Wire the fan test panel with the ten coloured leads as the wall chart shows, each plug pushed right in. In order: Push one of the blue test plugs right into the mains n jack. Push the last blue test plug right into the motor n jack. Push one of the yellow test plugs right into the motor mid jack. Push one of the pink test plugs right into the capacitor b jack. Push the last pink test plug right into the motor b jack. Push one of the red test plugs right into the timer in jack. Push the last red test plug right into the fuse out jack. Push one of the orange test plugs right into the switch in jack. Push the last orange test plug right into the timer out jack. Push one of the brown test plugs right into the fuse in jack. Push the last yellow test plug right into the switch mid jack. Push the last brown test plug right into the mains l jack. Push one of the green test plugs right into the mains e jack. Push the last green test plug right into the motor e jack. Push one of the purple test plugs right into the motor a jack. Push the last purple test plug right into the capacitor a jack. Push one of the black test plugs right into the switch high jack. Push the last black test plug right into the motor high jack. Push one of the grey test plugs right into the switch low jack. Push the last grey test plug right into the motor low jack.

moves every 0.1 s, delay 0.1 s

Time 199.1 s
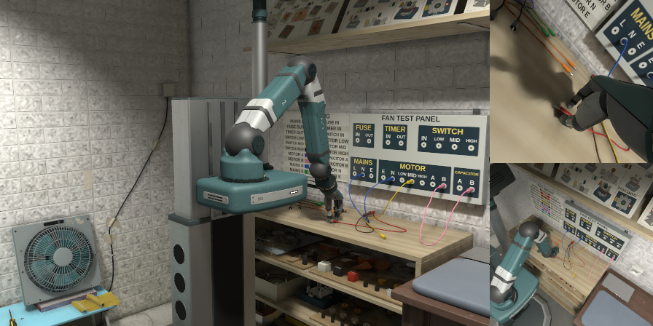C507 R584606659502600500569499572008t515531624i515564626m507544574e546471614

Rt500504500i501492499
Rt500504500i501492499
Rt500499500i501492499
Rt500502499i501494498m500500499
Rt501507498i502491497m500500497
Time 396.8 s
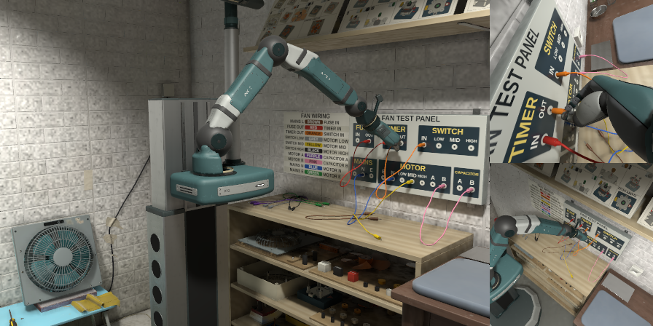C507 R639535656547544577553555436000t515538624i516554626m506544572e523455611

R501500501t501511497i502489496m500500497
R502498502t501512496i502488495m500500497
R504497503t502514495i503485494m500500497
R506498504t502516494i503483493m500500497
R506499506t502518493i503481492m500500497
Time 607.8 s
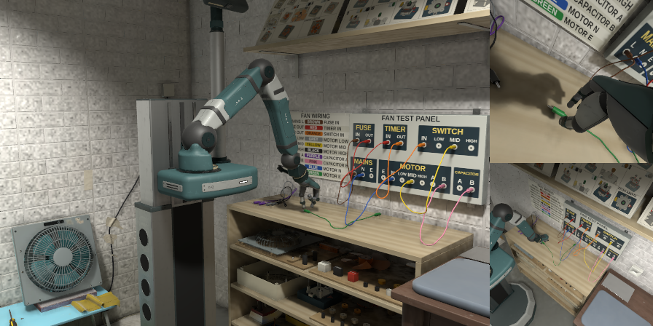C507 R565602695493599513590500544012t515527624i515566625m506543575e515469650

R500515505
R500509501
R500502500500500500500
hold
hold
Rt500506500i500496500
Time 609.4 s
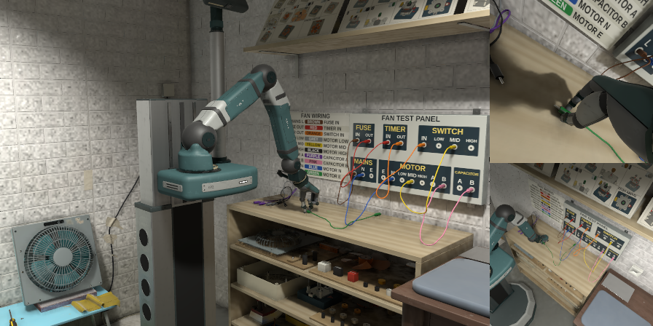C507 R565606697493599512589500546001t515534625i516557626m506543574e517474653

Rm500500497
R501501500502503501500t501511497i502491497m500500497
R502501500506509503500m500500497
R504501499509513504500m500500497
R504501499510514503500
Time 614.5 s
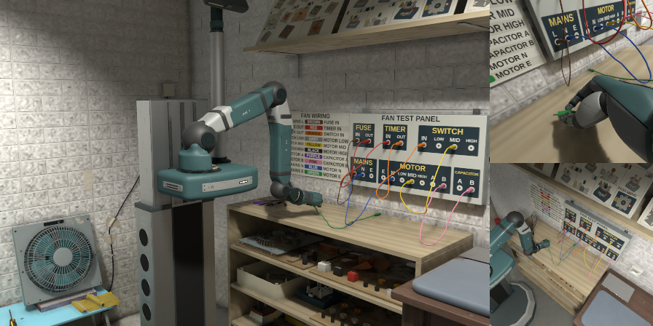C507 R572601698520552583597501476001t516534624i516556625m507545564e527488655

R500485489509507507500
R500481488511509509500
R499480487512509510500
R499479486513510510500
R500479484512510511500
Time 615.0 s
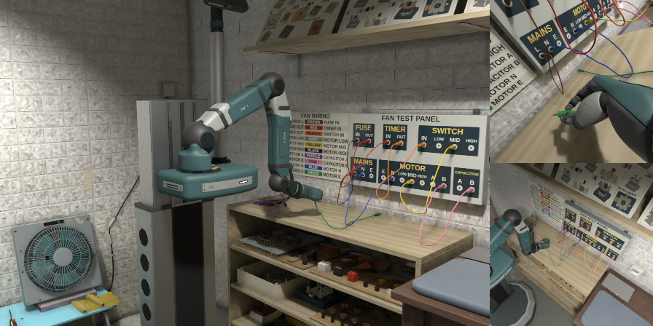C507 R572591692526539588591521464001t516534624i516556625m507545564e525481651

R501480482511511511500
R501482479510511511500
R502484477509512512500t501507498
R503485474508512513500
R503485473507513512500
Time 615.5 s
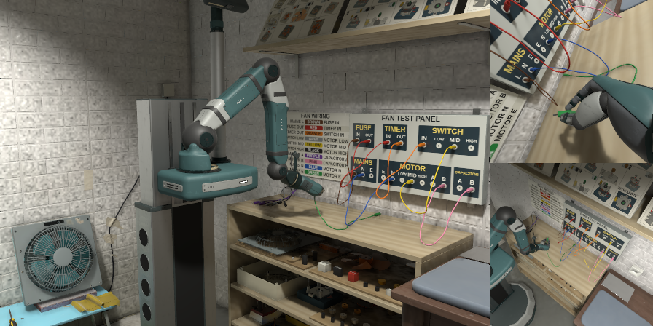C507 R573581681538528588574548453001t516534624i516556625m507545564e519469643

R503485472506513512500
R504486473506513512500
R504486472506514512500t501508498i501493498
R505487471506514512500t501509497i501492497
R512490469505515511500t501508498i501493498
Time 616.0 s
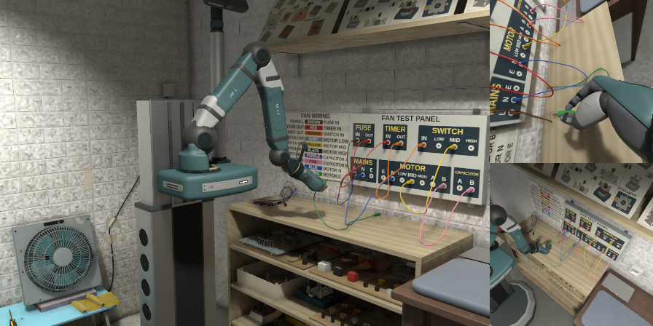C507 R575573666553528580548568445001t516534624i516556625m507545564e511457632

R521494467504515510500t501509497i501492497
R532498466503515509500t501510497i501490497m500500499
R539501469503514509500t501512497i502488496
R543504489501508508500t501513496i502487495
R545505511499502507500t501515495i503486494
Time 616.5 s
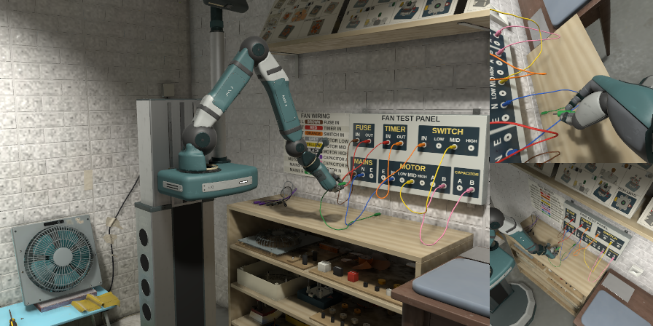C507 R591571650567533566519579441001t517535624i516556625m507545563e509453624

R544505526499498505500
R541504532499496503500i502487495
R538501536499495501500
R534497538499495500500
R524494537500495500500t500514495i503486494
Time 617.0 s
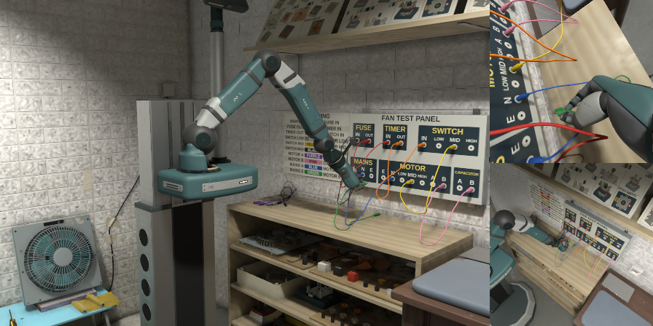C507 R613573666561539569517579441000t517535624i516556625m507545563e519463630

R512492534500495500500
R504492525500496500500t499512496i502488495
R501494517500497500500t499507498i500492498
R500496508t499506498i500494498
R499499503m500500501
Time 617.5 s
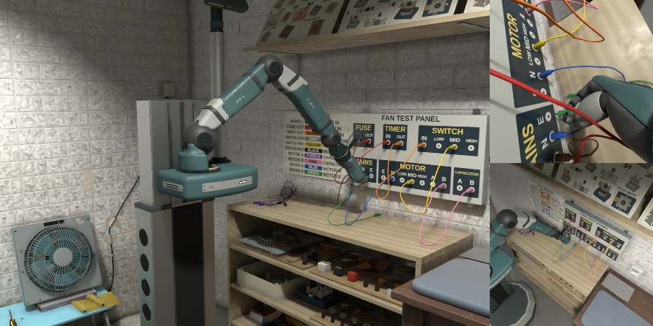C507 R618570680556540573521579442001t516535624i516556625m507545563e522467635

Ri501493498
hold
hold
hold
hold
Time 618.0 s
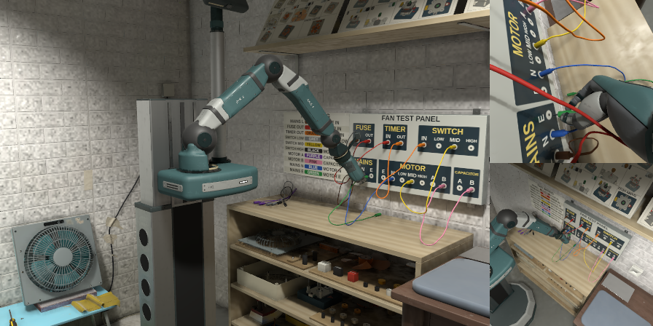C507 R618570680555539573521579442001t516534624i516556626m507545564e521467635

R501499499498499500500
R502498499497497501500
R503497500496497502500
R503497500496496502500
R503498499496496502500
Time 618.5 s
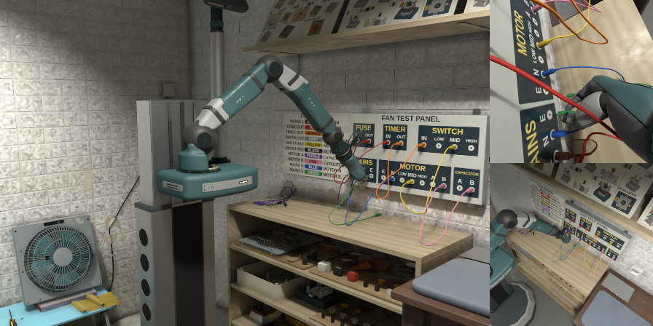C507 R619569680552544574522577439001t516534624i516556626m507545564e522467635

R503498499496497502500
R503498500497497502500
R502498500497497501500
R501499499498498501500
hold
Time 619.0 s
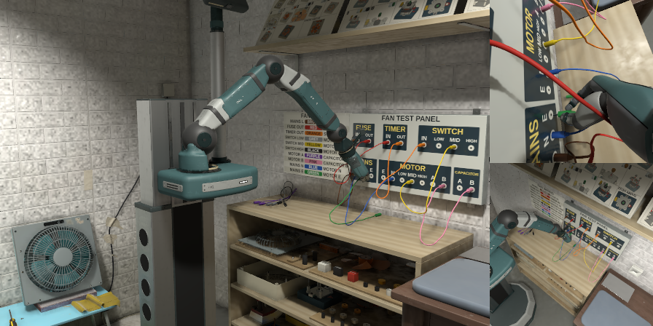C507 R620569680546550574523573436001t516534624i516556626m507545564e522468635

R500500500
hold
hold
R500500500500500501500
R501501500t500506499m500500501
R502501501500500501500i501494498
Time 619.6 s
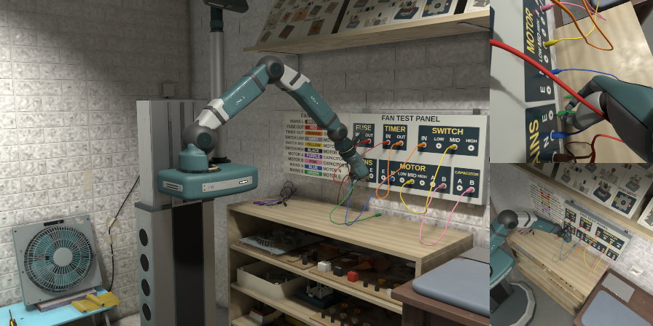C507 R620569680545551573523573436001t516534624i516556626m507545564e522468635

R503500502
R502499502m500500501
R502499502
R502499502
R502500501
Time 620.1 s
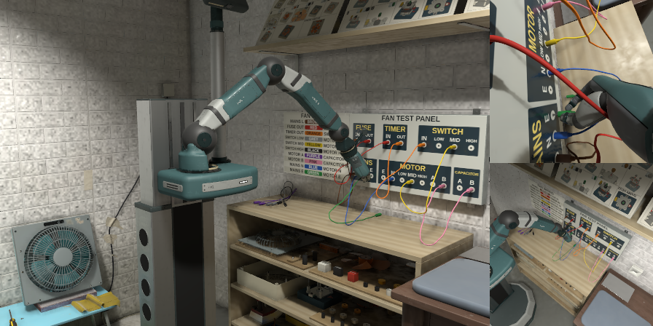C507 R621569681545551573522573436001t516534625i516556626m507545565e523469636

hold
hold
hold
hold
R501500501
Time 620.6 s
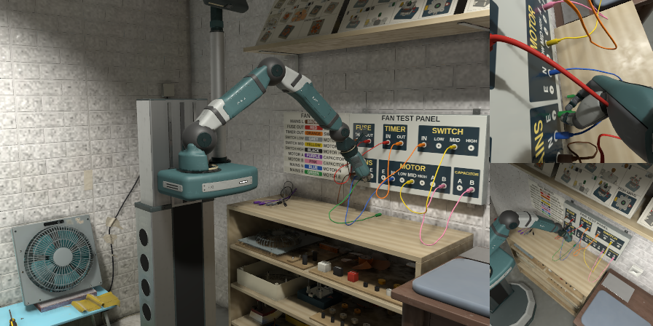C507 R622569681545551573522573436001t515534625i516556626m507545565e524469636

R502500501
R502500502t501507498i501493498
Rt501508498i501492498
R502500501t501509497i501490497m500500499
R502499501t502510497i502489496
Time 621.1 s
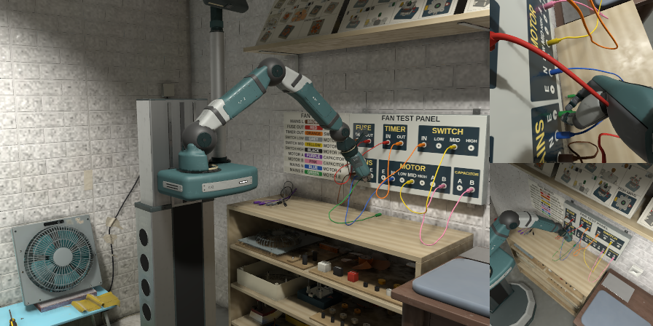C507 R622569681545551573522573436001t514535624i516556626m507545565e524469636

Rt502512497i502487496m500500498
Rt502513496i502486495
hold
hold
R502500502
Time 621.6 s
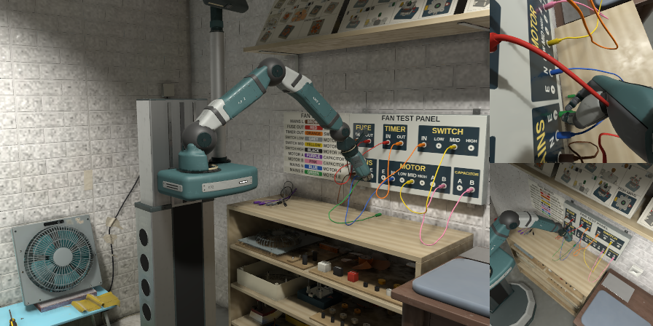C507 R622569681545551573522573436000t514536624i516556626m507545563e524470636

Rt503514496i503485495
R503500502
R503500502
Rt502509497i501490496
Rt501504499i500495498
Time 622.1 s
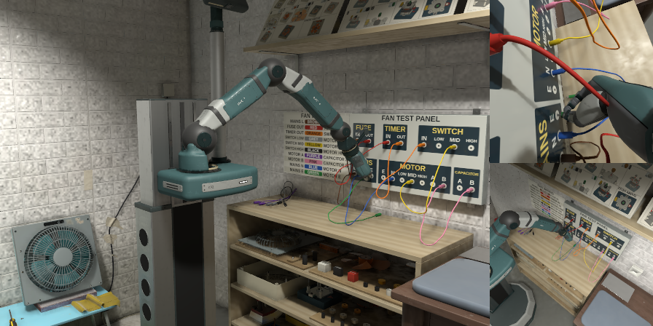C507 R623569682545551573522573436000t514541623i518550625m507545563e524470636

Rt501503499i500496498m500500502
R500501501m500499503
Rm500499504
hold
Rt501500500i499499500m500500503
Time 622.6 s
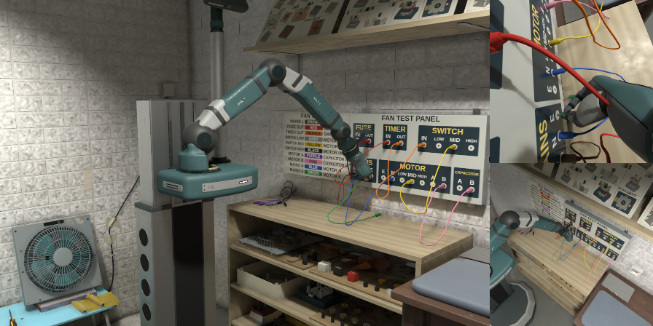C507 R623569682545551574522573436000t514540623i517551625m507544566e524470636

Rt501494501i499507501m500500505
Rt501490501i498512501m499500506
Ri499513500m499500505
Rt500494500i499511500m500500502
Ri499504500m500500501
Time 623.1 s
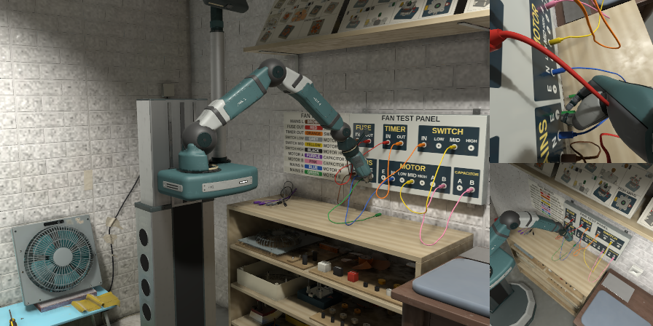C507 R623569682545551574522573436005t515532624i516561625m506544573e524470636

Rt500499500i499500500
hold
R496500497i500499500
R493500494
R492499493
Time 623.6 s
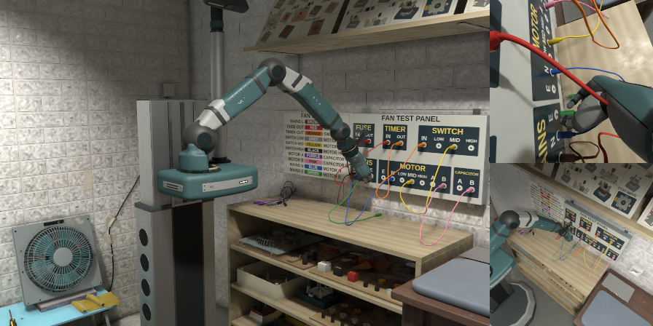C507 R622569682545551573522573436009t515530624i515564625m506544574e524470636

R493499494
hold
hold
hold
R500501500500498496500t500503499i500497499
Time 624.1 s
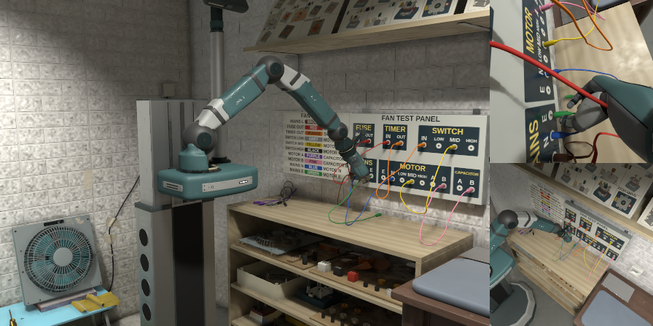C507 R620569680545551573522573436009t515530624i515564625m506544574e522468635

R501502501500496492500t500508498i501492498m500500498
R501502502500494488500t500503499i500497499m501500500
R501503502500494486500t501508498i501492498m500500498
R501503502500494486500t501513496i502487496m500500497
R501503502500495486500t501511497i502489497
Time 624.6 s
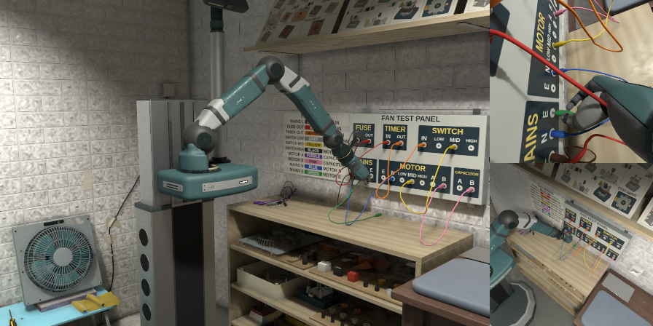C507 R621570681547542578541567438000t515536622i516557624m507544572e523468635

R502503503500496488500t501504499i501496499m500500497
R502502503500497491500t501502500i500498500m500500497
R501501502500498495500t501500500i499500500m500500497
R500501501t499497501i499503501m500500497
hold
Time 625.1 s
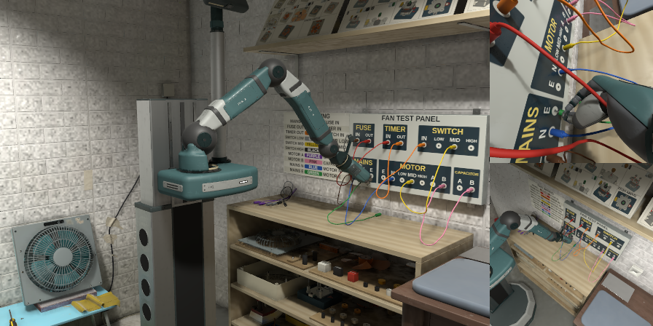C507 R621570682548535580555559441000t516539622i517554623m507544567e524470636

R500500500500500500500t500500501i500501501m500501500
Rt500502500i500499500m500500501
R500499500499500501500i500498500
R501497500497499505500t500503499i500497499m500500501
R502495501495498508500m500500501
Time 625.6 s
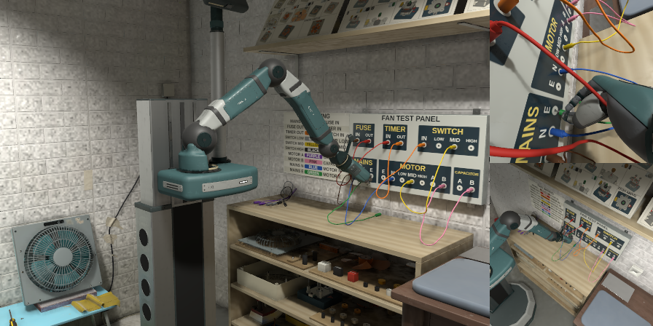C507 R621570682547537580554560441000t515538623i516555624m507544567e524470636

R503496502496499506500
R503498502t500502500i500498500m500500501
R504499503t500499502i500501502m500500506
hold
Rt500501501i500498501
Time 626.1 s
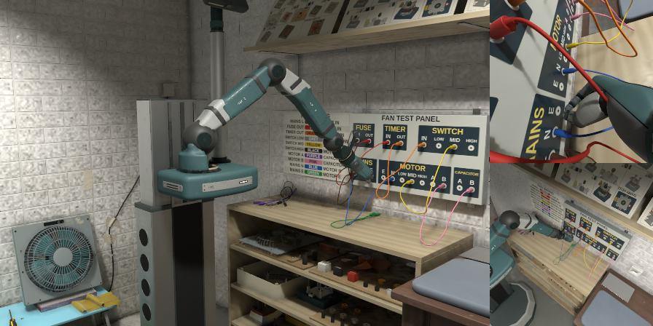C507 R623569683543543579551561439000t515540624i516554625m507544571e524470636

R500500500500500500500t500504500i500496500
Rt500504500i501495499
R499500499t500494500i500504500
R495501496t500489500i498513500
R493501494i498511500
